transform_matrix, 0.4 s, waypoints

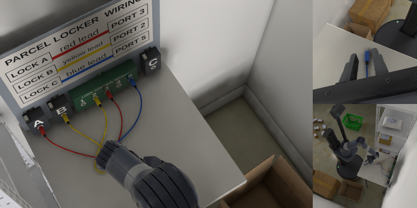R 408 30 915, -43 -57 -70, -80 59 1, 30. Camera 114 162 2192, 40 -12 -91, -31 -95 -1
matrix: -0.411 -0.804 -0.429 0.408 -0.568 0.594 -0.569 0.030 0.713 0.010 -0.701 0.915; gripper: 0.030

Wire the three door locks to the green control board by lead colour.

matrix: -0.403 -0.810 -0.425 0.403 -0.574 0.586 -0.572 0.016 0.712 0.014 -0.702 0.866
